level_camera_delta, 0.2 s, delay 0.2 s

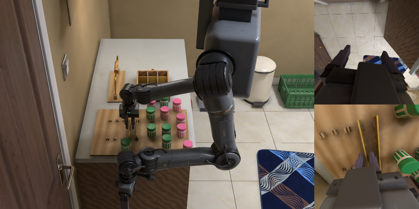R -128 1354 1548, 0 100 0, 100 0 0, 20. L -103 1282 1028, 0 100 0, 21 0 98, 94. Base. Camera 2253, 0 62 79, 100 -1 0

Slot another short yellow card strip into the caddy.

R499501500500500500480 L500500500 B500500500
